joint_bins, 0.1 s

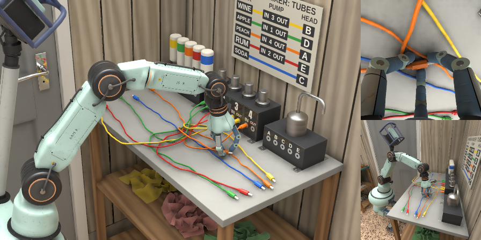R joints 18 18 75 3 62 68, 582 -170 17, 19 -8 -98, 6 -99 10, 26, tips 0 -21 146, 18 11 146, -19 11 146. Torso joints 20. Base. Camera -453 -1343 975, 51 71 -48, 82 -58 1

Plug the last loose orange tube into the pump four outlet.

128 128 128 128 128 128 25 128 128 128 128 128 128 128 128 128 128 128 128 128
